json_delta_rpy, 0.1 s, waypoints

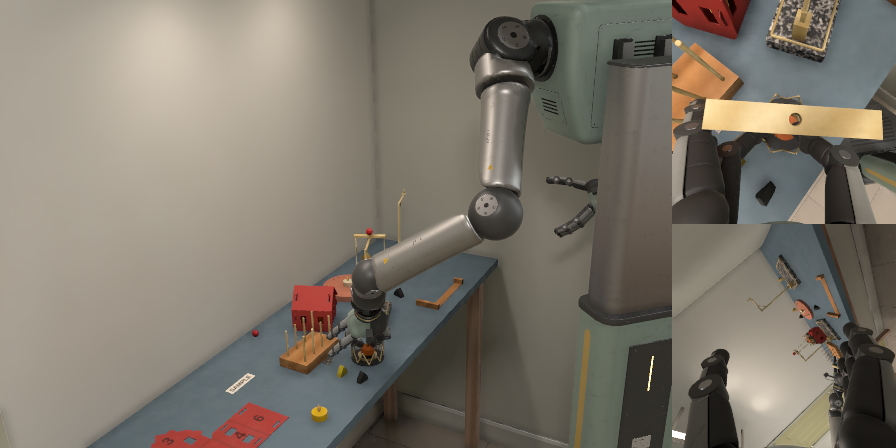R 312 -64 269, 56 75 -34, -61 10 -79, 126, tips 0 -75 145, 23 74 147, 0 74 147, -23 74 147. L 155 525 49, 52 -10 -85, -20 -98 0, 13, tips 0 16 145, 23 -87 141, 0 -15 146, -23 -87 141. Base. Camera -1167 870 871, 91 -20 -35, -23 -97 -5

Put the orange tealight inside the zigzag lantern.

{"right": {"position": {"x": -0.4, "y": -0.3, "z": 0.1}, "rotation": {"roll": -0.1, "pitch": 0.0, "yaw": 0.2}, "ring": {"ring_x": 0.0, "ring_y": -0.1, "ring_z": 0.0}}, "left": {"position": {"x": 2.5, "y": -0.6, "z": -9.3}, "rotation": {"roll": 0.3, "pitch": -0.2, "yaw": -0.6}, "grip": 0.00, "thumb": {"thumb_x": 0.0, "thumb_y": -8.3, "thumb_z": -3.0}, "index": {"index_x": 0.0, "index_y": 0.1, "index_z": 0.1}, "middle": {"middle_x": 0.0, "middle_y": 12.4, "middle_z": -4.7}, "ring": {"ring_x": 0.0, "ring_y": 0.1, "ring_z": 0.1}}, "base": {"forward": -0.2, "left": -0.3, "turn_left": 0.0}}
